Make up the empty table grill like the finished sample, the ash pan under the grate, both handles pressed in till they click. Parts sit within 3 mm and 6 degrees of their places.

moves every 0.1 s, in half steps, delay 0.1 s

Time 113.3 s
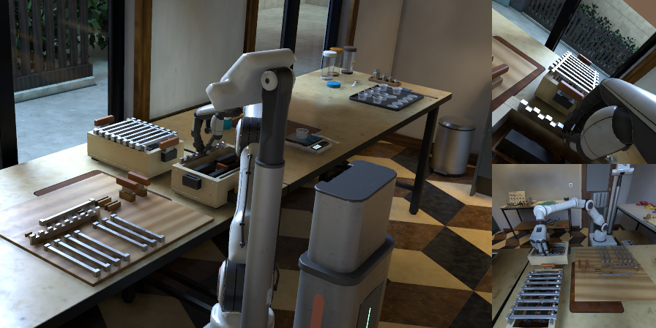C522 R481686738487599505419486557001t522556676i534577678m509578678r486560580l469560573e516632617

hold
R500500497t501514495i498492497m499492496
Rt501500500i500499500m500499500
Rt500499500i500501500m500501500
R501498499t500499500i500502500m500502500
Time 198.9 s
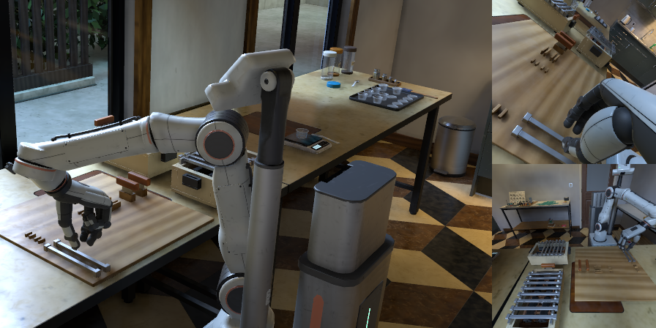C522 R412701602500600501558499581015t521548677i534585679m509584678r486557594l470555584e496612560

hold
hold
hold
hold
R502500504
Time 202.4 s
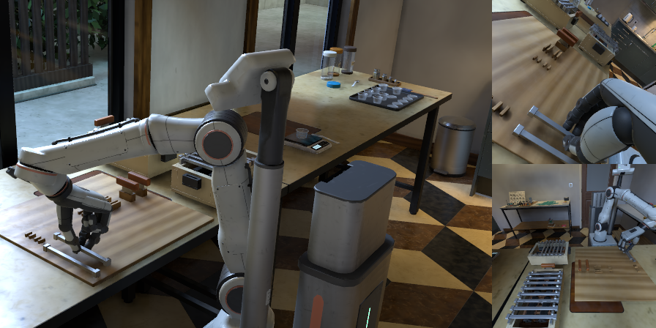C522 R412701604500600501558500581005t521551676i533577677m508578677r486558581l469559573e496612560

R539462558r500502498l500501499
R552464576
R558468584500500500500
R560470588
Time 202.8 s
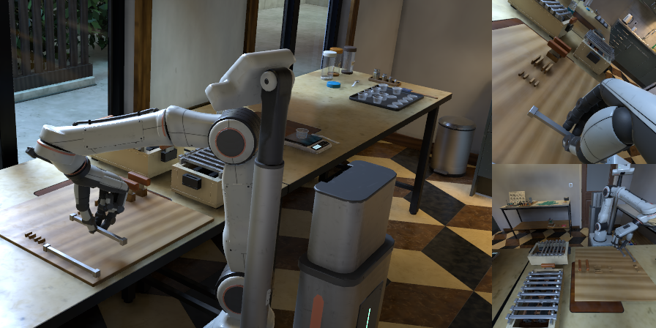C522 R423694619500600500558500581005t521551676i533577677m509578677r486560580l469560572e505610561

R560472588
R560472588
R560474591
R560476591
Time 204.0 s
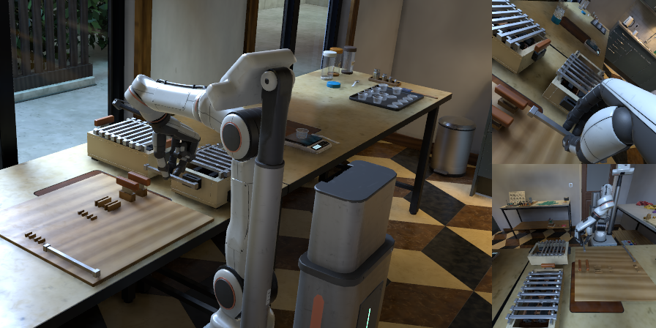C522 R463680677500600499558501581005t521551676i533577677m508578677r486560580l469560572e509610565

R561484593
R561484593i499492498m500492496r500502499
R558484590
R560486591
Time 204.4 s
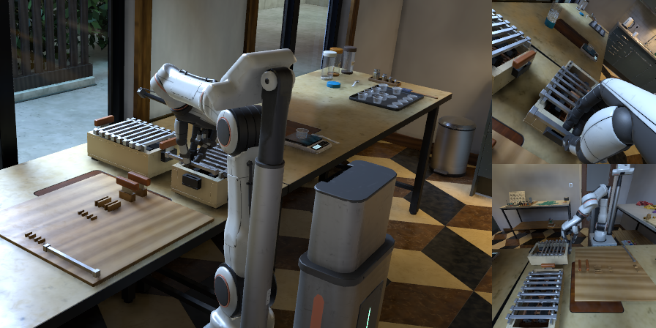C522 R476677697500600499558501581005t522551676i534577678m509578677r486561579l469560572e506612575

R560488591
R561488593
R561490593
R560492591
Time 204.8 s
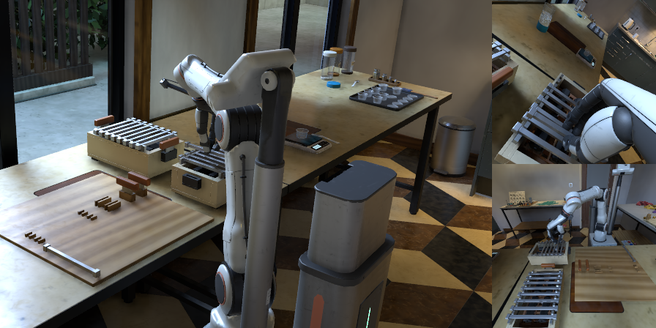C522 R490675717500600499558501581005t522551676i534577678m509578677r486562579l469560572e505616589

R560496594
R560500591
R552508579
R543514565
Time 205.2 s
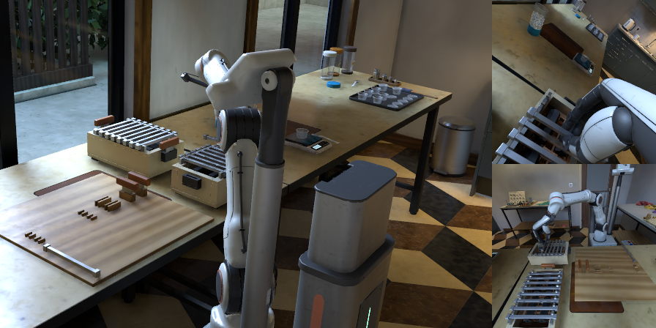C522 R503675736500600499558501581005t522551676i534577678m509578677r486562579l469560572e505624606

R526524543
R511528521
R502518507
R500504500
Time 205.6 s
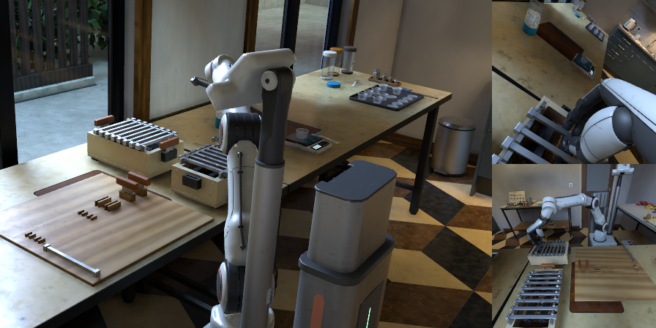C522 R507680742500600500558500581005t522551676i534577678m509578677r486562579l469560572e506627611

hold
hold
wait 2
R498498496
hold
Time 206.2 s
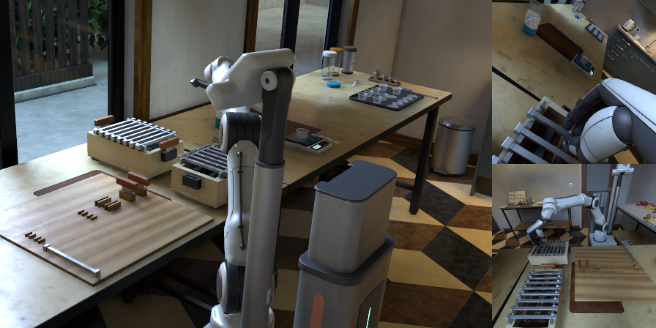C522 R507680742500600500558499581005t522551676i534577678m509578677r486562579l469560572e506627610

R498496496
hold
hold
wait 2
R499498499501504499500t502515495
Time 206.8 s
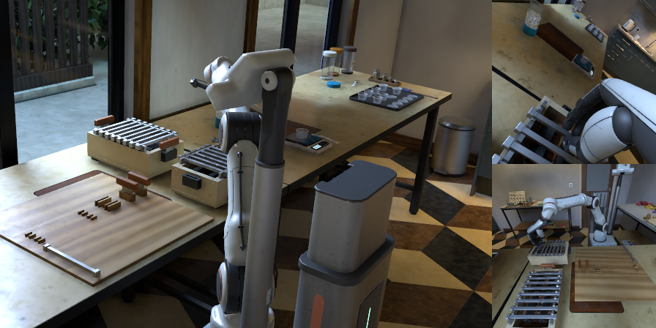C522 R506681742500600501558499581005t522551676i534577678m509578677r486562579l469560572e506627610

R497500497503504497500
hold
R500500497
R501504499
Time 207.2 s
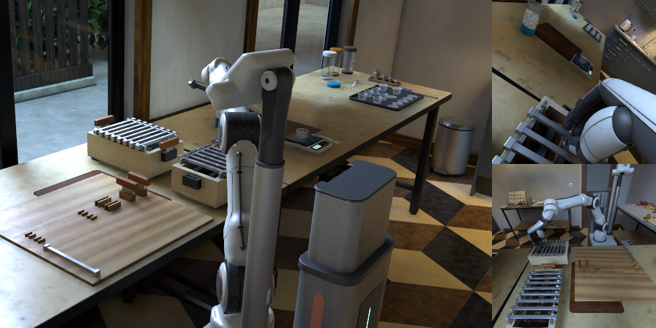C522 R506681742502600502560498580005t522551676i534577678m509578677r486562579l469560572e506627610

R500506497
R501506496
R501504496
R501504499
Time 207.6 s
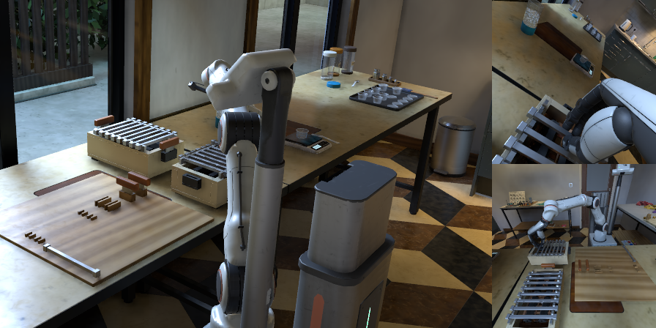C522 R506683742502600501560498580005t522551676i534577678m509578677r486562579l469560572e506627609

R500504497
R500506497
R500504497
hold
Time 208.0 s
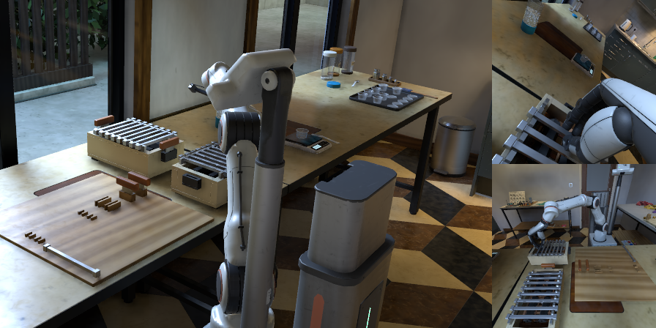C522 R506684742502600502560498580005t522552676i534577678m509578677r486562579l469560572e506627609

hold
hold
R501500499t501507498i499496498m499496498
R501500501t500499500i500499500m500499500
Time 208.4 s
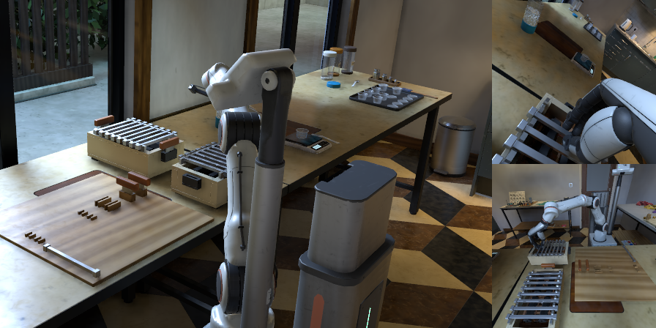C522 R506685742502600502560498580005t522551676i534577678m509578677r486562579l469560572e506627610

R501498501i500501500m500501500
R503494500t500499500i500502500m500502500
R503474500t500498500i500503500m500503500
R500454497i500503500m500503500
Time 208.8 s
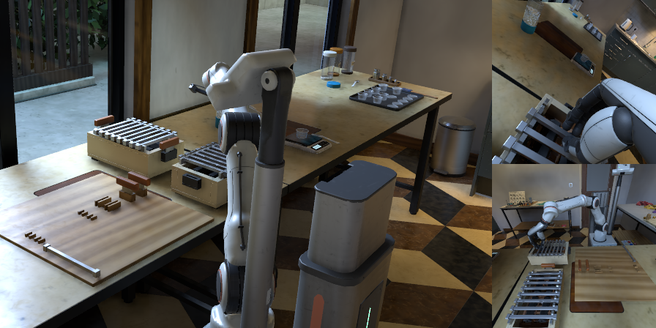C522 R507683743502600501560498580009t522549676i534579678m509580677r486562579l469560572e506627610

R491450486i500503500m500503500r500500501l500500501
R480462468i500505500m500503500r500499502l500499502
R465474446t500501500r500497509l501497507
R453482427i499502500r500498505l501497509
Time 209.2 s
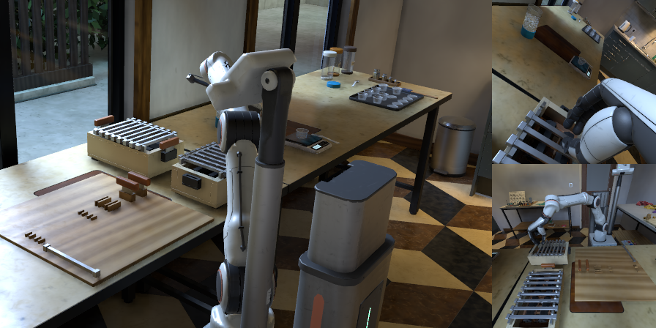C522 R502675737502600502560498580014t522548676i534584678m509584677r486560582l469558575e505624605

R446490414t500500501r500498509l501499505
R444496410499500501500r500498507l500500504
R441502407
R440504409m500501500l500500502
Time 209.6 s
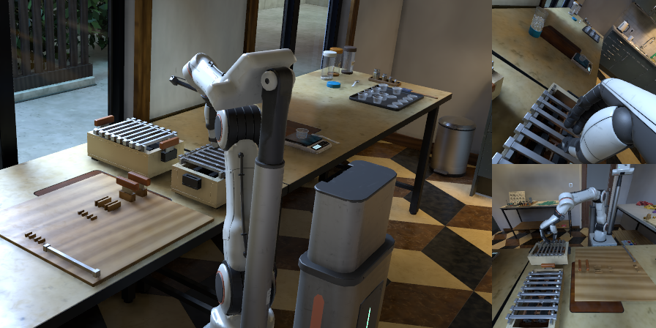C522 R490674718501600503560497580015t522548677i533584678m509584678r486557592l469557582e504616588

R442506410r500500501l501499502
R442506410
R442508410
R440510409
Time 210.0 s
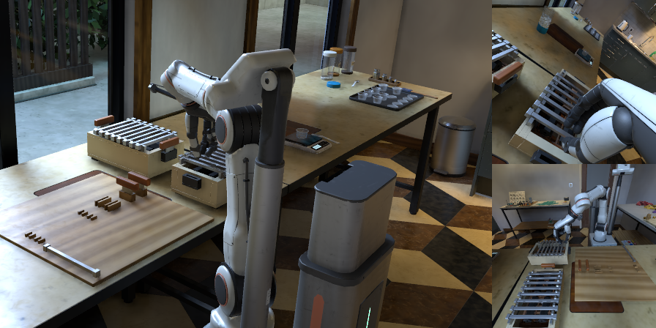C522 R477676699501600503560497580015t522548677i533584678m509585678r486557593l470556584e506612575

R442512410l500500501
R442512410
R442512410496498502500
R442512410
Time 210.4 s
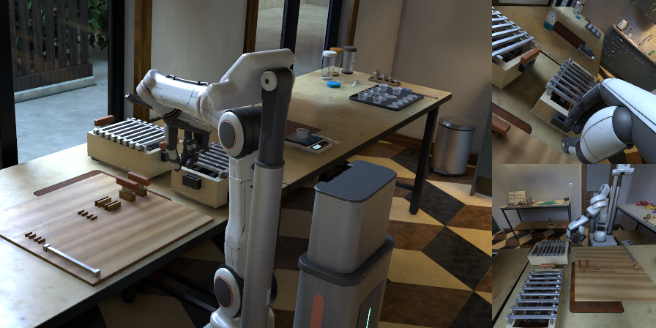C522 R464679679501600503559497580015t522548677i533584678m509585678r486557593l470556585e509610565

R442514410
R443516412
R443516412
R440516412
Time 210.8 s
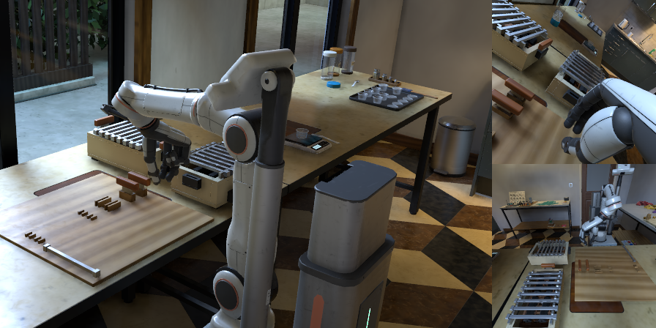C522 R451682660501600503559497581015t522548677i533584678m509585678r486557593l469556585e512610560

R440516412
R440518412
R442518410
R443520412
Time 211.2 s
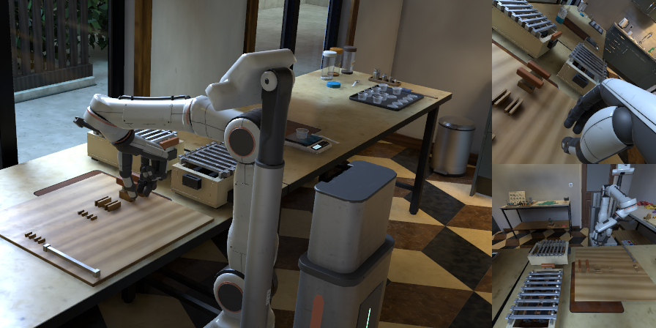C522 R438686641501600503559497581015t522548677i533584678m509585678r486557593l469556585e511610560

R442520410
R442520413496498502500
R443520414
R443522414
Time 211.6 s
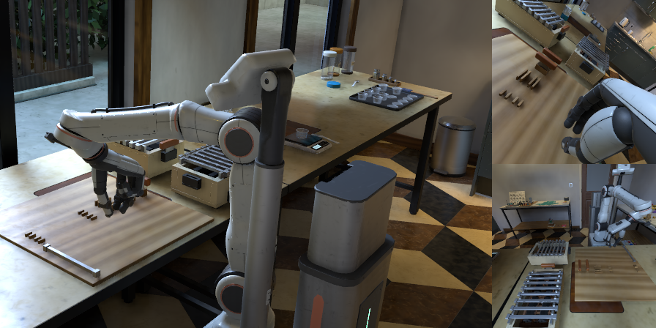C522 R425690622501600502559498581015t522548677i533584678m509585678r486557593l469556585e506610560

R442524413
R443526414
R446528420
R451528430
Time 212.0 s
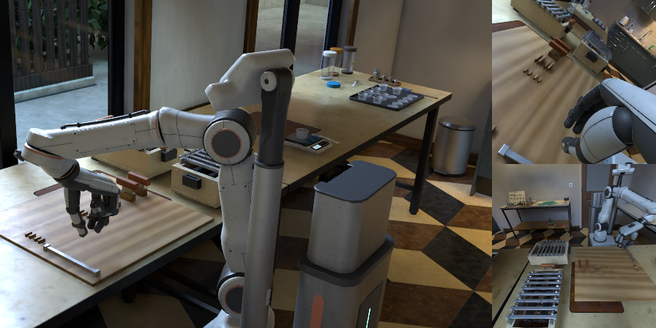C522 R412696604501600502559498581015t522548677i533584678m509585678r486557593l469556585e497612560

R464526445
R476522464
R488514483
hold
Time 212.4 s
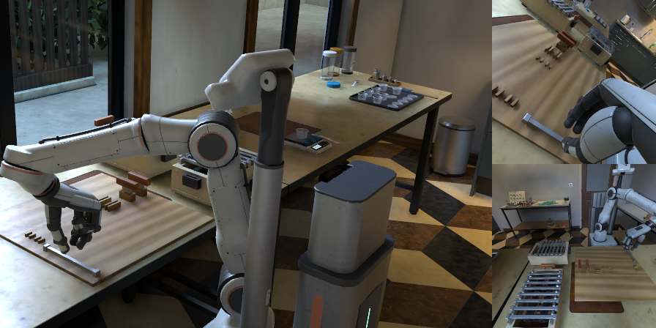C522 R406701595501600502559498581015t522548677i533584678m509585678r486557593l469556585e491613559

hold
hold
hold
hold
R503498503
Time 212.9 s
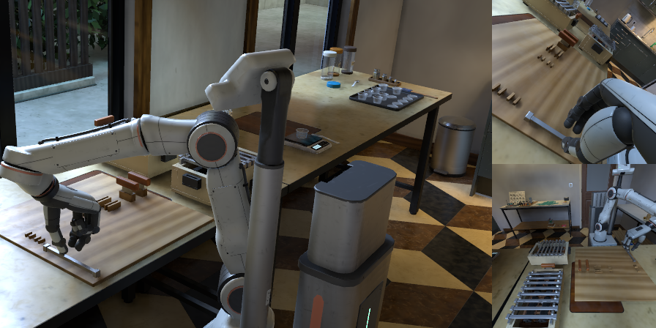C522 R406701595500600501558499581015t522548677i533584678m509585678r486557593l469556585e491613559

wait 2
R503500500
hold
R503502500
R503516500
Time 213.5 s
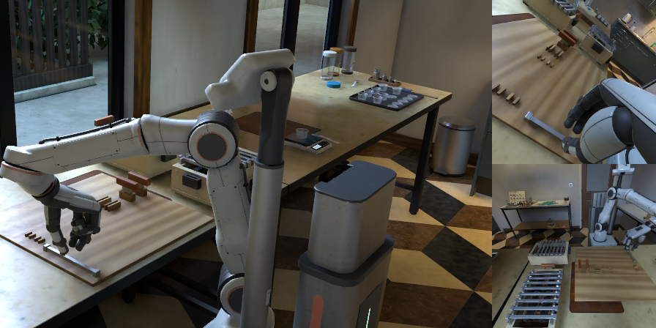C522 R406701595500600501558499581015t522548677i533584678m509585678r486557593l469556585e491613559

R503532500
R503536500
R503528500499500501500
R503516500
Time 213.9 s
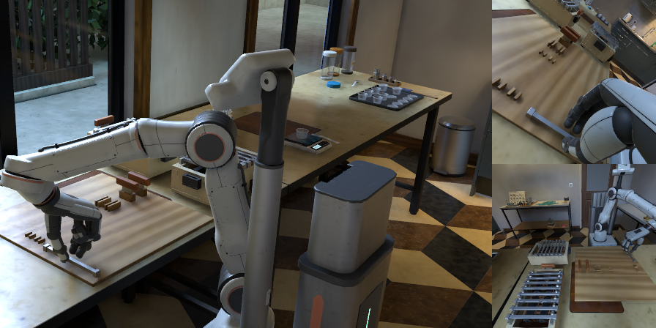C522 R407707595500600501558499581015t522548677i533584678m509585678r486557593l469556585e490613559

R501504501
hold
hold
Rt500505500i500495500m500496500
hold
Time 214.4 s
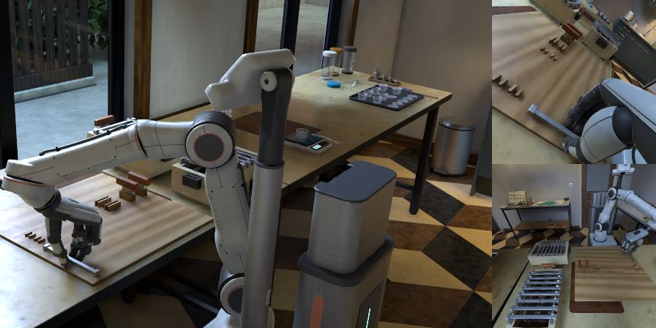C522 R407709595499600500558500581014t521549677i533583678m509584678r486557593l469556585e490613559

Rt500506500i500494500m500496501
Rt500508499i500500499m500495500
Rt500508499m500495500
Rt500505499i500499500m500499500
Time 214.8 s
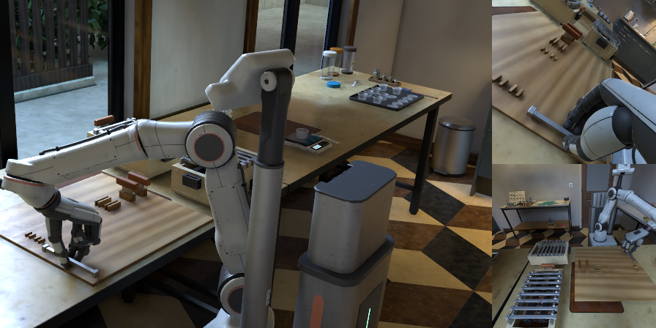C522 R406708595499600500558501581008t521551678i533581678m509579679r486557593l469556585e490613559

Rt501511497i500495500m499497498r500500499l501500499
Rt502517494i499491498m499494496r500500496l501500496
Rt502522492i498490496m499491495
Rr500500496l501501496
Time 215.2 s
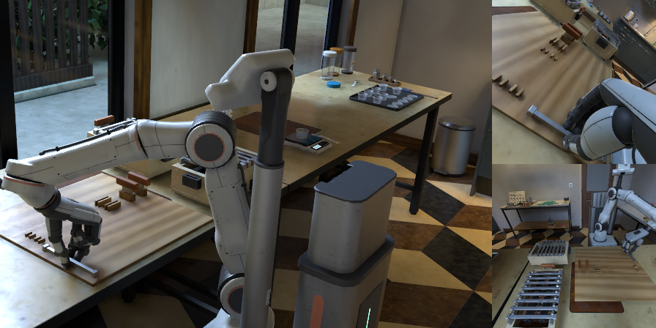C522 R406708595499600500558501581005t521552677i534578678m509579678r486557590l470556582e490613559

Rr500500496l501501496
Rt502521493r500500496
Ri498491497r499501496l500501497
Rr499501496l500501497
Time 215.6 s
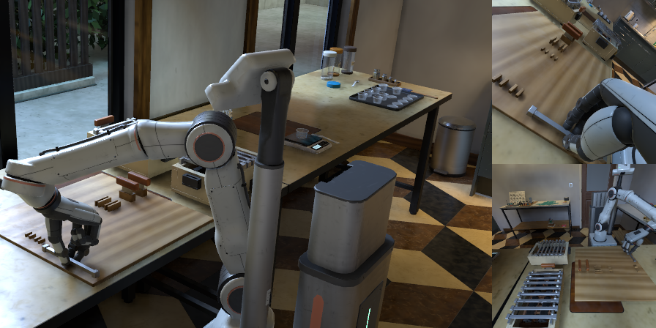C522 R406709595499600500558501581005t521552677i534578678m509579677r486557585l470557577e490613559

hold
R504490504m500492497r500501497l500501497
R506470508
R515454522
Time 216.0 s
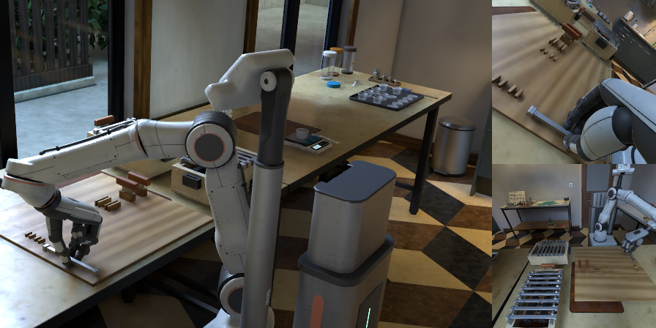C522 R407706596500600500558500581005t521553677i534578678m509579678r486558582l469559574e491613559

R530450544m499491496r499502498l500501498
R545456563
R554460577
R557464586r500502499
